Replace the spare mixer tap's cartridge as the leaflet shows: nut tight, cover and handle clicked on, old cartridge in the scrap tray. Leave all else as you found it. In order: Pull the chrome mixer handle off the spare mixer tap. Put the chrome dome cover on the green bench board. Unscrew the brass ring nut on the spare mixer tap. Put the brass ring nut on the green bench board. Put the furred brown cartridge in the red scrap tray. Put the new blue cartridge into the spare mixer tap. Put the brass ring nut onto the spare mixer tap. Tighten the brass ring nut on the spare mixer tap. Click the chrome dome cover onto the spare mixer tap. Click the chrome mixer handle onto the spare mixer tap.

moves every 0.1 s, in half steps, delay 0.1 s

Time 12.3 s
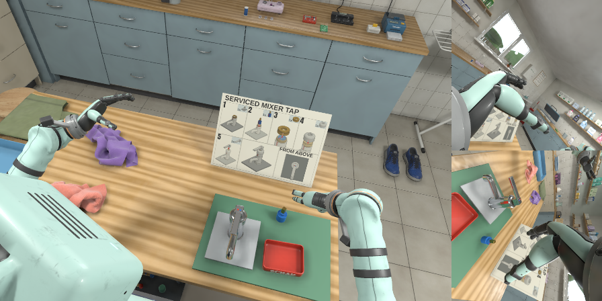C547 R569685369525584547408505539081t513490603i518589604m503590605e578670274 L439634402595483474477520405081t513510603i518411604m503411605e359685338

R492542476485480511500e483524510
R493532480490484507500e487520507
R492520486494488505500e492514506
R496510491495494504500e495506506
R499500496498498501500
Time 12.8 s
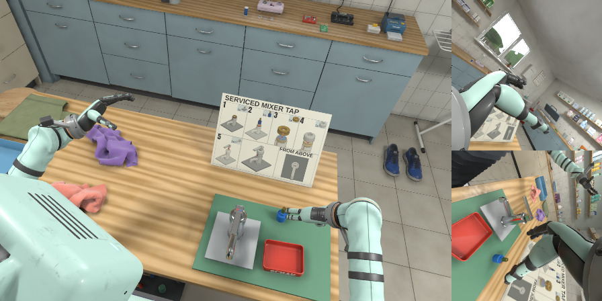C547 R566695364510591541403500524081t513490603i518589604m503590605e573677275 L439634402595483474477520405081t513510603i518411604m503411605e359685338

R499498498
hold
hold
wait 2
R498494497
R498492497
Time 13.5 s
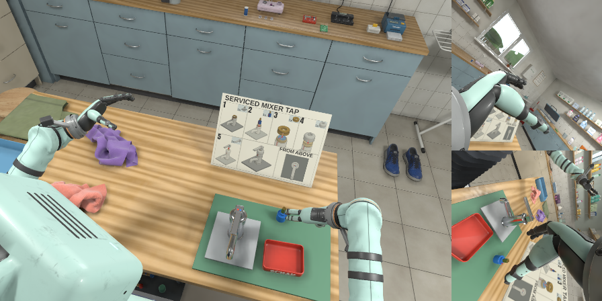C547 R566695363510591541403500523081t513490603i518589604m503590605e573677276 L439634402595483474477520405081t513510603i518411604m503411605e359685338

R498494497
hold
hold
L500498497
L516506498504502505500
L559528499516504518500
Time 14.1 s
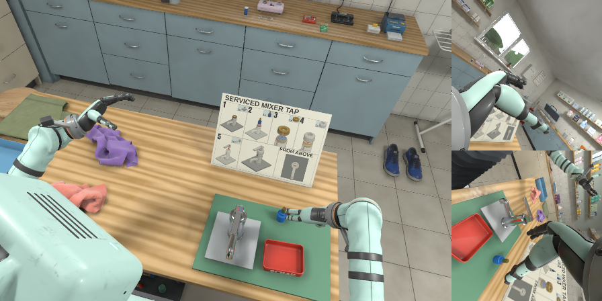C547 R566695363510591541403500523081t513490603i518589604m503590605e573677275 L440634402595483474477521405081t513510603i518411604m503411605e359685338

L617558495531510537500
L674586481550518555500e592494559
L714610459570528570500
L730628430591540582500
L718638409612550590500
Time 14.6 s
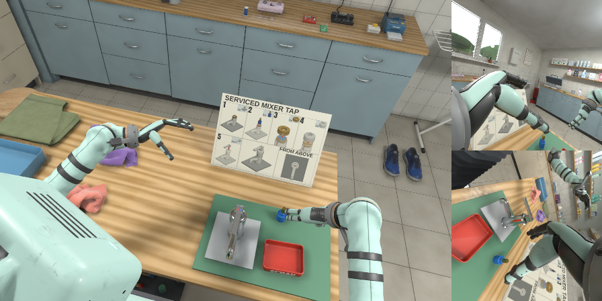C547 R566695363510591540403500524081t513490603i518589604m503590605e573677275 L482659395583541463446543428081t513510603i518411604m503410605e379684351

L678634408622556590500
L627616426622558584500
L582588453614554573500
L548554478593544557500
L524526492561530537500
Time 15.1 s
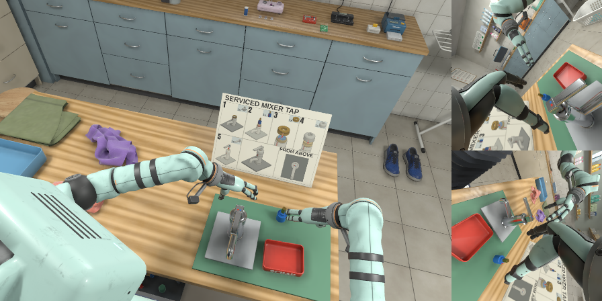C547 R567695363510591541403500523081t513490603i518589604m503590605e573677275 L519693379518596522402516512081t513510603i518411604m503410605e415667361

L509508499530514518500
L499498498509504506500
L496496498
hold
hold
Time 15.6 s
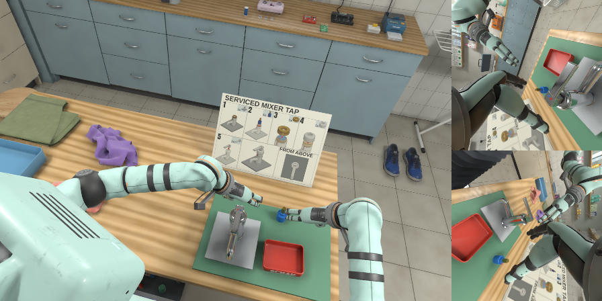C547 R566695363510591541403500523081t513490603i518589604m503590605e573677275 L521695379510591540403500524081t513510603i518411604m503410605e422662361

hold
hold
L496494498
L495494496
hold
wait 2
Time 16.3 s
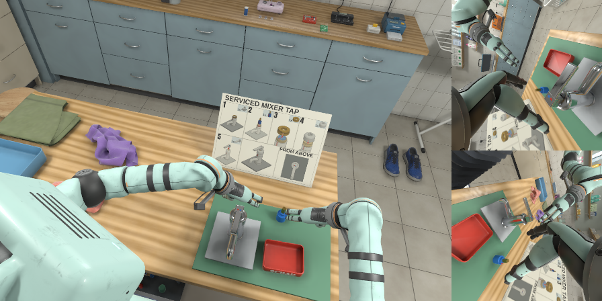C547 R566695363510591541403500523081t513490603i518589604m503590605e573677275 L521695379510591540403500524081t513510603i518411604m503410605e422662362

L497510500487500502500t500495501i500505501m500506500
L497528500475500506500t500489501i500511501m500511500
L500546500469500508500t500489501i500512501m500512500
L498558501467500506500t500488500i500512500m500512500
L498550501478500504500t500489500i500511500m500512500
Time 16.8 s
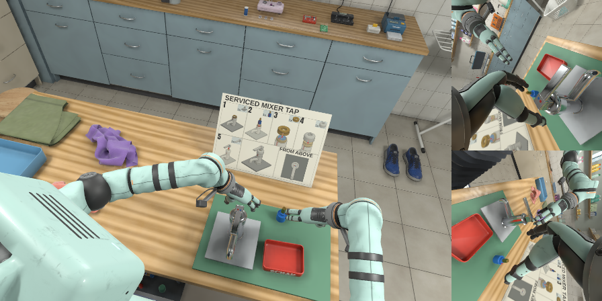C547 R566695363510591541403500523081t513490603i518589604m503590605e573677275 L521703379505597522403500524065t513500605i518423606m503421605e425663360

L497534500490500503500t500488500i500511500m500512500
L496516498t500488500i500511500m500512500
Lt500489500i500512500m500512500
Lt500490500i500513500m500512500
Lt500497500i500506500m500505500
